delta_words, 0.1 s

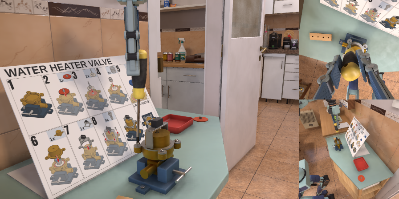R -34 50 530, 0 100 1, 1 -1 100, 33. Base. Camera 1157, -1 23 97, 100 3 0

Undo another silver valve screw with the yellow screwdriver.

R down 4 away 1 ccw 27 tipright 1 close 9 B500500500
